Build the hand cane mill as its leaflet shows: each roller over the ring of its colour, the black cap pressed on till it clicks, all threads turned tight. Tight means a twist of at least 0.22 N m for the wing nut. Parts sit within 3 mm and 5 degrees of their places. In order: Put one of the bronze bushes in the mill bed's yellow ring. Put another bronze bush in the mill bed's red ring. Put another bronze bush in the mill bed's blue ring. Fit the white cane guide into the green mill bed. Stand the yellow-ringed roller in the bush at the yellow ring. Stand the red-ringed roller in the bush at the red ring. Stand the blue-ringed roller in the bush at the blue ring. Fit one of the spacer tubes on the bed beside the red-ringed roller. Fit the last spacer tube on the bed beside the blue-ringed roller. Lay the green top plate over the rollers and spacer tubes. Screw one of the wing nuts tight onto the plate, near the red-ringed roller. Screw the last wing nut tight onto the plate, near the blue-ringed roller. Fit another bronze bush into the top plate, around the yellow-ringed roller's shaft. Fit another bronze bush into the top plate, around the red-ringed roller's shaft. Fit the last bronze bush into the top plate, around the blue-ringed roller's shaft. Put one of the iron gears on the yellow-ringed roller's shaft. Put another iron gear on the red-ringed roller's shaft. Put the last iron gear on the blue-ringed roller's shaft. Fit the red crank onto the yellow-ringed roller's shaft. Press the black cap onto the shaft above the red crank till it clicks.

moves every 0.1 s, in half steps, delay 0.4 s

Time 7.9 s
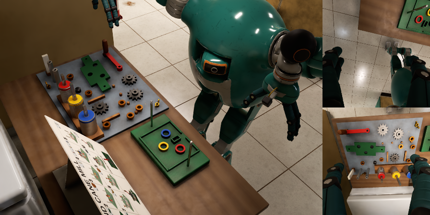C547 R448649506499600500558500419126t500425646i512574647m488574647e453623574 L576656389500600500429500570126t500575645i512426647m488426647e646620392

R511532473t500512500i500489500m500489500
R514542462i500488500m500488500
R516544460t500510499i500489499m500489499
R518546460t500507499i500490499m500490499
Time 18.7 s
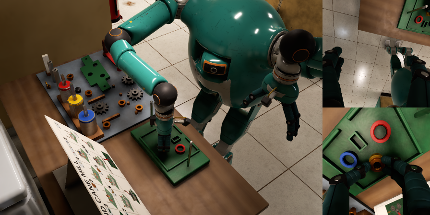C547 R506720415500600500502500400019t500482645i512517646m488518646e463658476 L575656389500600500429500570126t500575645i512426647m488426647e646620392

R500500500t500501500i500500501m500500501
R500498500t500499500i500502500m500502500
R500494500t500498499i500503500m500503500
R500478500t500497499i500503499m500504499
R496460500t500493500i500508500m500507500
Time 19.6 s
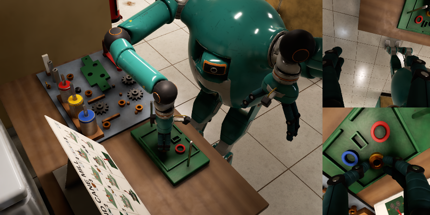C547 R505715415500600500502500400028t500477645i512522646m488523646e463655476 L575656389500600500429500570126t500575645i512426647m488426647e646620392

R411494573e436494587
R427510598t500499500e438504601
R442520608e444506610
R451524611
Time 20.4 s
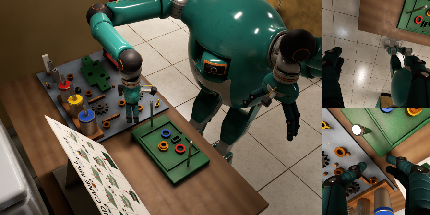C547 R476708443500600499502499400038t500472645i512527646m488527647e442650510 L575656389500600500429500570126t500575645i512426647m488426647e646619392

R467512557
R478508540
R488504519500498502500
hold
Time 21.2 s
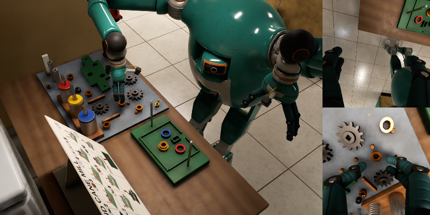C547 R463713469500600500503500400038t500472645i512527646m488527647e438649539 L575656389500600500429500570126t500575645i512426647m488426647e646619392

R500528502
R502536500
R502542500
R500536500
R500526500
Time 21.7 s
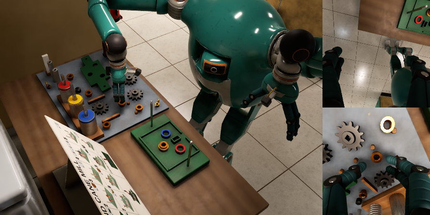C547 R463716469500600501502501400038t500472645i512527646m488527647e438649539 L575656389500600500429500570126t500575645i512426647m488426647e646619392

R500514500
hold
hold
Rt500504500i500496500m500496500
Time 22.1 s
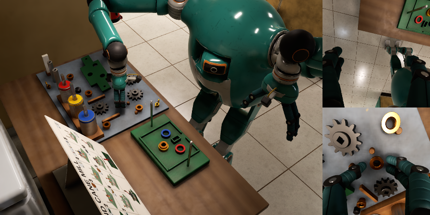C547 R463724469500600501502501400038t500472645i512527646m488527647e438653538 L575656389500600500429500570126t500575645i512426647m488426647e646619392

Ri500495500m500495500
Rt500504500m500495500
Rt500504500i500495500m500495500
Rt500504500i500495500m500495500
Rt500504500i500495500m500495500
Rt500504500i500495500m500495500
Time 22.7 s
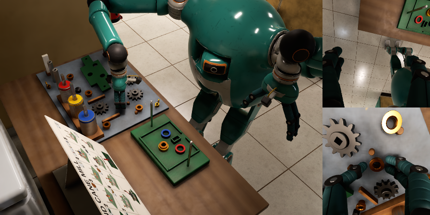C547 R463724469500600501502501400031t500475645i512524646m488524647e438654538 L575656389500600500429500570126t500575645i512426647m488426647e646619392

Rt500499500i500495500m500499500
Rt500502499i500498499m500497499
Rt500509497i500495498m500493497
Rt500513496i500494498m500491497
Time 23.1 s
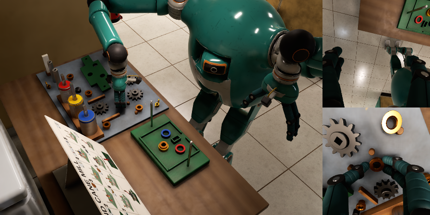C547 R463724469500600501502501400023t500479646i512518647m488519647e438653538 L575656389500600500429500570126t500575645i512426647m488426647e646619392

Ri500494498
R500496500i500493497m500491497
R500476500
R502450498i500493498
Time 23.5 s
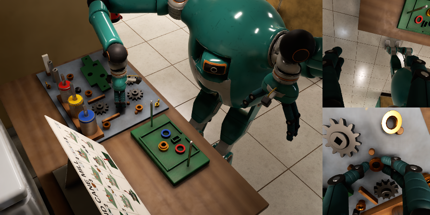C547 R463724469500600501502501400021t500480645i512517646m488518647e438654538 L575656389500600500429500570126t500575645i512426647m488426647e646619392

R515428488
R528412473500502500500
R544404454500504498500
R558402436502506498500
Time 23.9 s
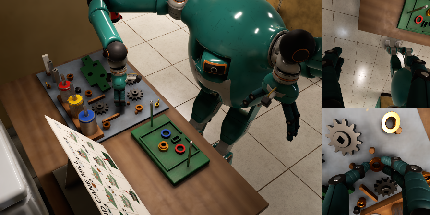C547 R463719469500600500502500400020t500480645i512517646m488518647e438651539 L575656389500600500429500570126t500575645i512426647m488426647e646619392

R567408425502506500500e516460394
R570418419500504500500e525458391
R576432412500504500500e537464386
R581448408500506500500
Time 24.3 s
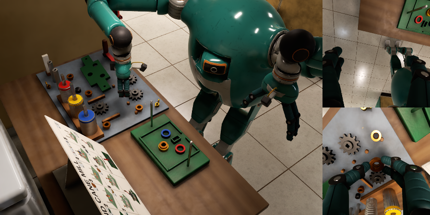C547 R472698459500600501499501400020t500480645i512517646m488518647e438644526 L575656389500600500429500570126t500575645i512426647m488426647e646619392

R589478405500506498500
R593506406498506498500
R594532410498506500500t500512496i500492497m500490497
R592550419498506500500t500513495i500491497m500488496
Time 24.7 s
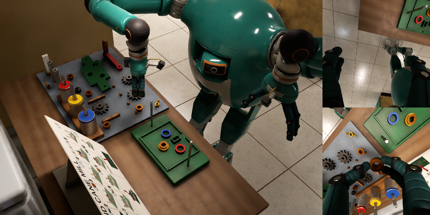C547 R489683440500600501495501400020t500480645i512517646m488518647e447636500 L575656389500600500429500570126t500575645i512426647m488426647e646619392

R589568429498504500500t500514494i500490496m500487495e573528423
R580582440498504500500e566536437
R549590463e541546464
R517594486498502498500t500514495e511552489
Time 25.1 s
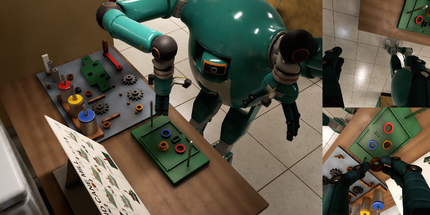C547 R509689421500600501491501400020t500480645i512517646m488518647e462638478 L575656389500600500429500570126t500575645i512426647m488426647e646619392

R500578498
R498556502
R498526500
hold
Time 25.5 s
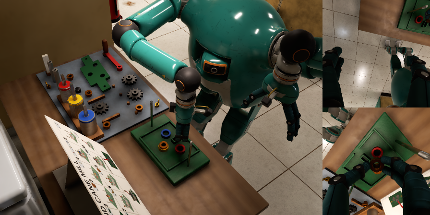C547 R521707412500600501489501401019t500481645i512516646m488518647e472647469 L575656389500600500429500570126t500575645i512426647m488426647e646619392

hold
hold
R500502500
R500506500500500502500
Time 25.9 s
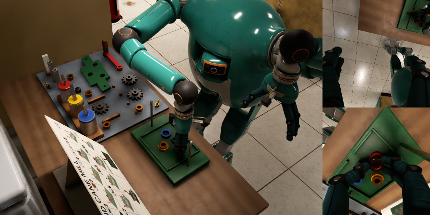C547 R520715412500600500489500401019t500480645i512516646m488518647e471652469 L575656389500600500429500570126t500575645i512426647m488426647e646620392

R500508500
R500508500
R500508500
R500508500
R500508500
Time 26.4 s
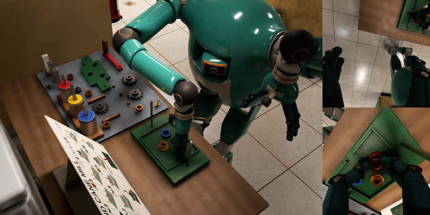C547 R520716412500600500489500401019t500480645i512516646m488518647e472652469 L575656389500600500429500570126t500575645i512426647m488426647e646620392

R500510500
R500510500
R500508500
R500506500
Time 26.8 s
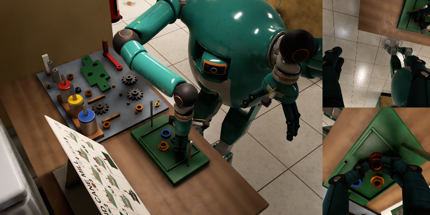C547 R520718412500600500489500401019t500480645i512516646m488518647e472653469 L575656389500600500429500570126t500575645i512426647m488426647e646620392

hold
hold
Rt500511496i500493498m500491497
R500500500t500504499i500498499m500497499
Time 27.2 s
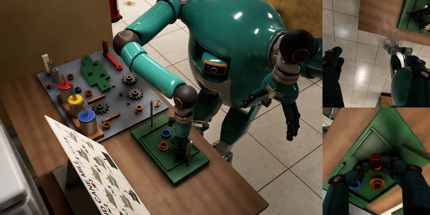C547 R520720412500600500489500401019t500480645i512516646m488518647e472655469 L575656389500600500429500570126t500575645i512426647m488426647e646620392

R500498500t500499500i500501500m500501500
R500494500t500498500i500502500m500502500
R500476500t500497500i500503500m500503500
R498456500t500496500i500504500m500504500
R490430501500498500500t500495500i500508500m500507500
R474412503500496500500t500496500
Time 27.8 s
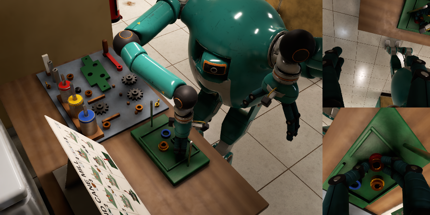C547 R520720412500600500489500401022t500479645i512517646m488519647e472655469 L575656389500600500429500570126t500575645i512426647m488426647e646620392

R444410507500494500500t500497500e469444527
R413420519500494500500
R395442536500494500500
R386468551502494500500
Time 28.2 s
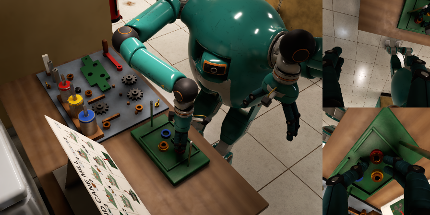C547 R519708412499600500490500401032t500474645i512523646m488525647e470647470 L575656389500600500429500570126t500575645i512426647m488426647e646620392

R386488563502494500500
R391500573500494502500e435500595
R395508581500494502500e442500602
R400512584500494500500e450504605
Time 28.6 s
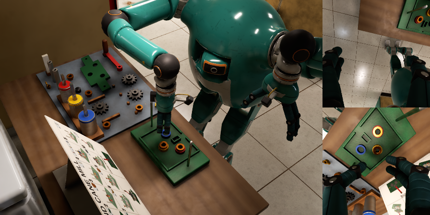C547 R502693417500600500494500400037t500472645i512526646m488527647e461640479 L575656389500600500429500570126t500575645i512426647m488426647e646620392

R402516588502492500500e458506609
R405516592502494500500e469504610
R409514593500494500500e477500617
R409516595500494502500e487498614
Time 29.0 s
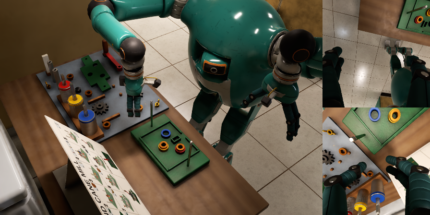C547 R475693435499600500499500400038t500472645i512526646m488527647e444641506 L575656389500600500429500570126t500575645i512426647m488426647e646620392

R409516595502494502500e496496607
R411516595502494500500e504494606
R411514595500494500500e512490601
R409514595500494500500e517490587
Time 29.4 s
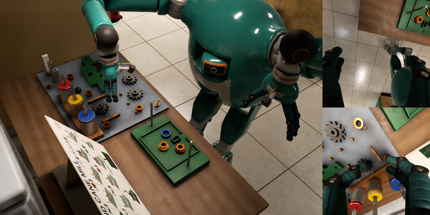C547 R455696455500600500504500400038t500472645i512526646m488527647e438641532 L575656389500600500429500570126t500575645i512426647m488426647e646620392

R407514594500494500500e522484580
R409516591500494500500
R408518589500494502500
R410522587502494502500
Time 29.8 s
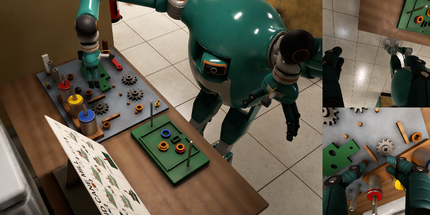C547 R435700476500600500509500400038t500472645i512526646m488527647e441639554 L575656389500600500429500570126t500575645i512426647m488426647e646620392

R419526574502494502500
R433532557500494500500
R459538534
R483538514
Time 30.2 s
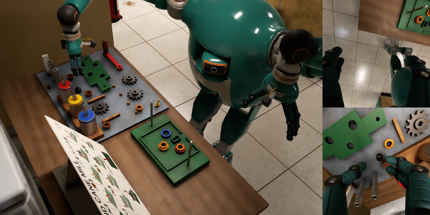C547 R415704497500600500513500401038t500472645i512526646m488527647e445637566 L575656389500600500429500570126t500575645i512426647m488426647e646619392

R496524502
R500508500
hold
hold
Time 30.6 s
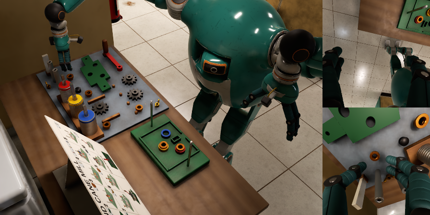C547 R403711508501600500516500401038t500472645i512526646m488527647e445639567 L575656389500600500429500570126t500575645i512426647m488426647e646619392

R500514500
R498530500502498502500
R498540500
R500542500500500500500
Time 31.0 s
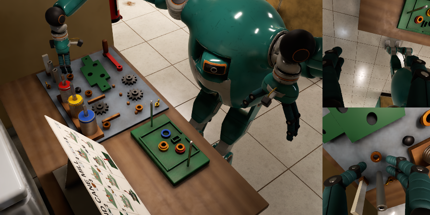C547 R402713508500600500516500401038t500472645i512526646m488527647e445640567 L575656389500600500429500570126t500575645i512426647m488426647e646619392

R500538500
R500526500
R500514500
hold
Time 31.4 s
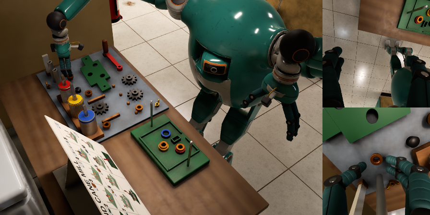C547 R402720508500600501517501401038t500472645i512526646m488527647e444642566 L575656389500600500429500570126t500575645i512426647m488426647e646619392

hold
hold
Rt500505500i500496501m500495500
R498498502
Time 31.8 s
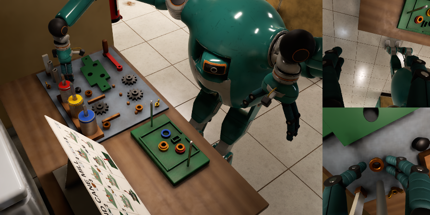C547 R402725508500600501517501401038t500472645i512526646m488527647e444644566 L575656389500600500429500570126t500575645i512426647m488426647e646619392

Rt500505500i500496500m500495500
Rt500505500i500494500m500495500
Rt500505500i500494500m500495500
Rt500505500i500495500m500495500
Rt500500501i500494500m500499500
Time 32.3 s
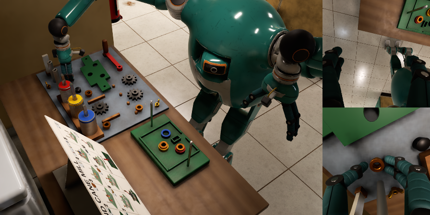C547 R402724508500600501517501401029t500477645i512523647m488523647e444644566 L575656389500600500429500570126t500575645i512426647m488426647e646619392

Rt500503499i500497499m500497499
Rt500509496i500493497m500493497
Rt500514494i500491496m500489496
R500488500t500511496i500493497m500492497
